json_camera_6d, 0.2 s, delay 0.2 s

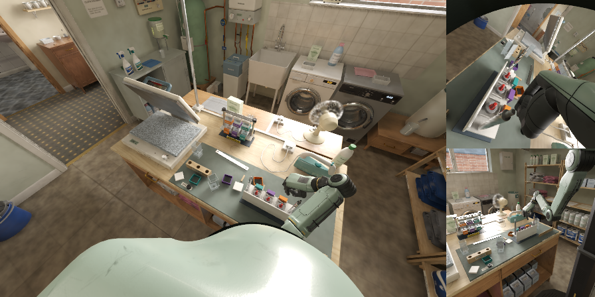R 337 228 802, 3 61 80, -77 -49 40, 0, tips 27 53 96, 23 57 149, 8 52 90, -14 49 80. Base. Camera 944, 0 -63 -78
{"arm": {"position": [0.337, 0.228, 0.802], "rotation": [-0.632, 0.628, -0.453, -0.774, -0.489, 0.402], "gripper": 0.000, "thumb": [0.027, 0.053, 0.096], "index": [0.023, 0.057, 0.149], "middle": [0.008, 0.052, 0.090], "ring": [-0.014, 0.049, 0.080]}, "base": [0.000, 0.000, 0.000]}

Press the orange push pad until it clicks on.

{"arm": {"position": [0.334, 0.257, 0.834], "rotation": [-0.633, 0.601, -0.489, -0.774, -0.489, 0.402], "gripper": 0.000, "thumb": [0.027, 0.053, 0.096], "index": [0.023, 0.057, 0.149], "middle": [0.008, 0.052, 0.089], "ring": [-0.013, 0.048, 0.081]}, "base": [0.000, 0.000, 0.000]}
